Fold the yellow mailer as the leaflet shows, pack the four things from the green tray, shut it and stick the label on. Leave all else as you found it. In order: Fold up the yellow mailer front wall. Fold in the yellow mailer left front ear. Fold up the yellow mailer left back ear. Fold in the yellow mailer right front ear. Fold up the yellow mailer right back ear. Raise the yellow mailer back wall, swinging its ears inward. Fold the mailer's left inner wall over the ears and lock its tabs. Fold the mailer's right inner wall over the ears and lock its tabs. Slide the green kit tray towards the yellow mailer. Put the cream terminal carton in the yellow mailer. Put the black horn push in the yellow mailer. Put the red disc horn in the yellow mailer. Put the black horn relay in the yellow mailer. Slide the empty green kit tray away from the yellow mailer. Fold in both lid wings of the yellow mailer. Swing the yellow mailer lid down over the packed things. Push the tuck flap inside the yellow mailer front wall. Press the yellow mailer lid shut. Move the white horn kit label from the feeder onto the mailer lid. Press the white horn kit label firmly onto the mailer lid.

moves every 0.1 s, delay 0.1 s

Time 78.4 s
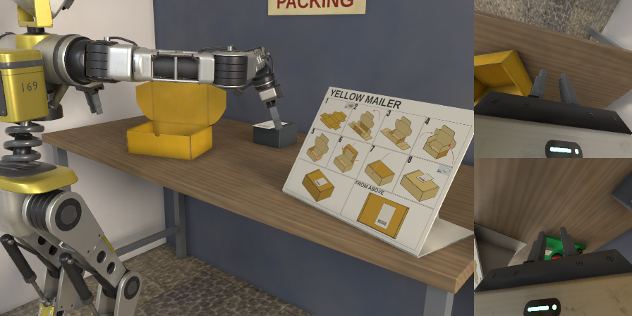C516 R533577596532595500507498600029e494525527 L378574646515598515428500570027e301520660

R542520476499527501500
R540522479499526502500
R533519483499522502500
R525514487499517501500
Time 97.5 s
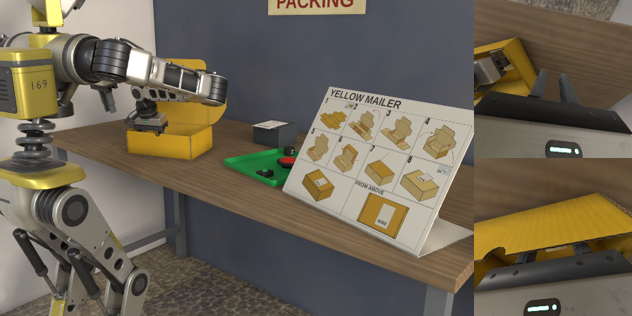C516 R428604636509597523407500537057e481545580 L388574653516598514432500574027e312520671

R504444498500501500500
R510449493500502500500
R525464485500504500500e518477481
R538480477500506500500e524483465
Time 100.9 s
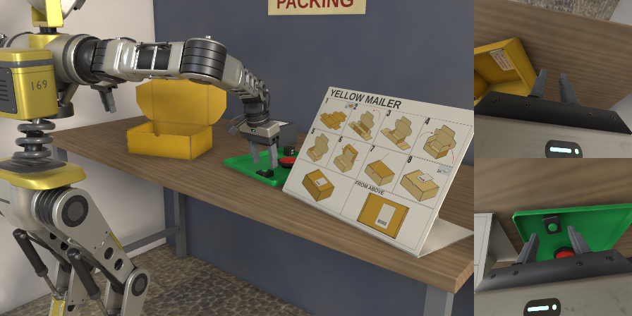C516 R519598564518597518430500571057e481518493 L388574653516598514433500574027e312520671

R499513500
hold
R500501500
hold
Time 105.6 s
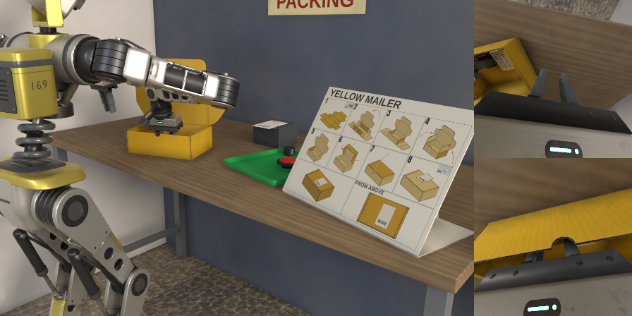C516 R441604629509597524407500537036e489545566 L388574653516598514432500574027e312520671

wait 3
R500500500
hold
hold
R500476500e503486503
R501453500e506475504
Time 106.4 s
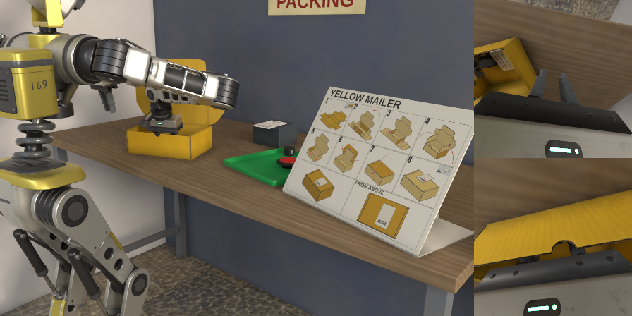C516 R441604629509597524407500537046e488545566 L388574653516598514432500574027e312520671

R505444498
R512449494500500500506
R528463489
R542480483500500500507
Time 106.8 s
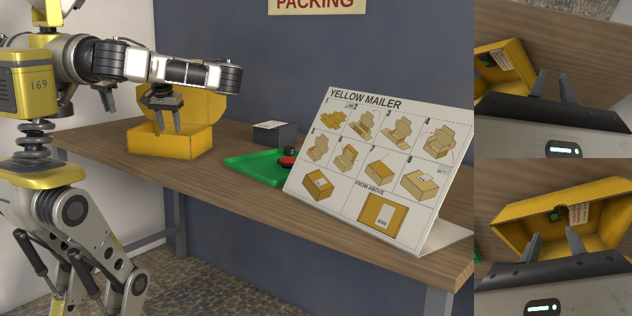C516 R444583628509597524407500537052e492534566 L388574653516598514432500574027e312520671

R550493479
R552498478499500500506
R552500479
R552500479500500500507
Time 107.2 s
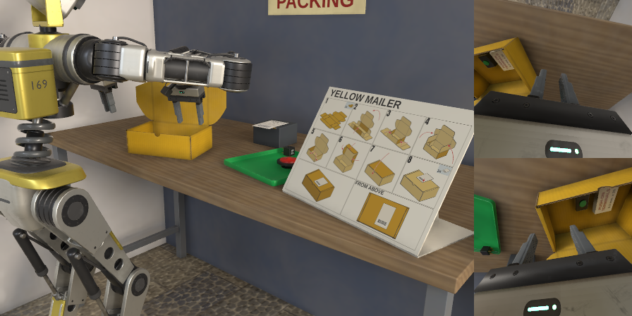C516 R464578619509597524407500537065e497530545 L388574653516598514433500574027e312520671

R553501478
R553501478500500499507
R552500479
R552500479500500500506
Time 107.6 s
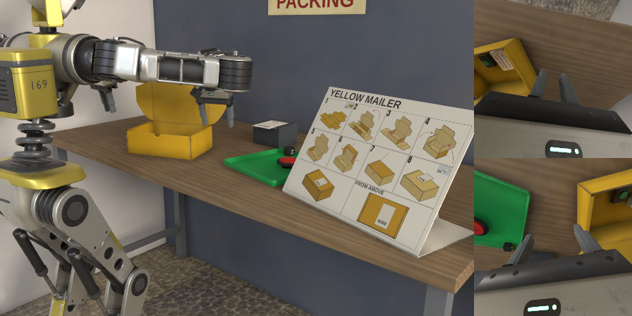C516 R486578610509597524407500536079e496527526 L388574653516598514433500574027e312520671

R552500479500500500500
R552500478500500500507
R552503478
R552507479500500499504
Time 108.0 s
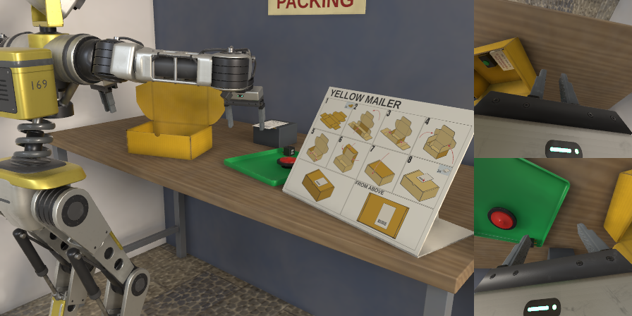C516 R509578601509597524407499536092e494525516 L388574653516598514432500574027e312520671

R550514480
R546519481
R537520484
R528517489e503499505
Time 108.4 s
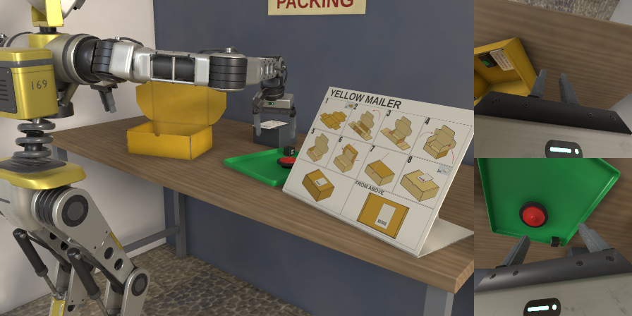C516 R530583592509597524407500536096e493525514 L388574653516598514432500574027e312520671

R516511494e501500504
R508504497e501501502
R502502498
hold
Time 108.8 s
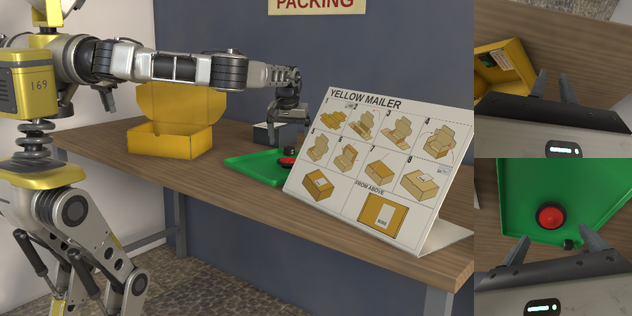C516 R538589588509597524407500536096e494526515 L388574653516598514432500574027e312520671

hold
R500514500
R500527499
R500532499
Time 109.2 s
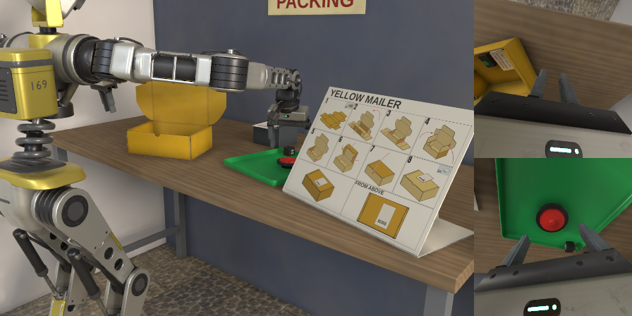C516 R538593588510597524407500536096e494526515 L388574653516598514432500574027e312520671

R500528500
R499521501
R500513500
R500506500
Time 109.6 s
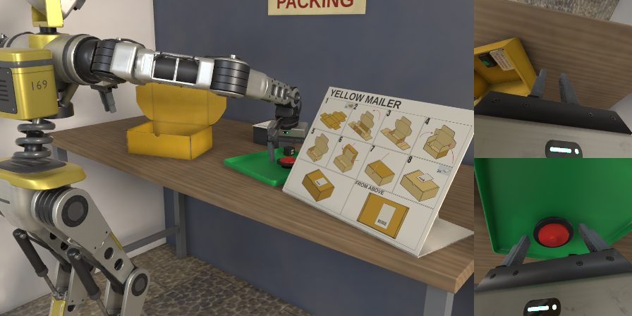C516 R538602588509597524407500536096e494529517 L388574653516598514433500574027e312520671

R500502500
hold
R500500500500500500472
hold
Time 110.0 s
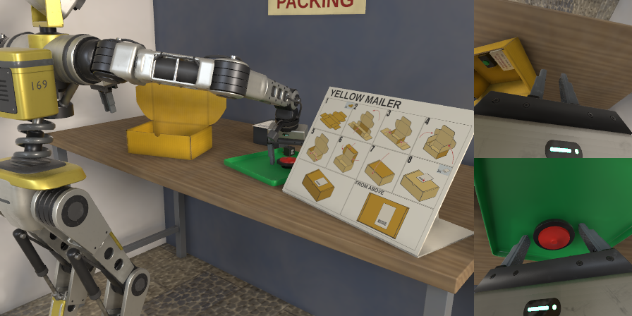C516 R538604588510597524407500536096e494530518 L388574653516598514432500574027e312520671

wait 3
R500500500500500500495
hold
hold
R494478504
R487456508
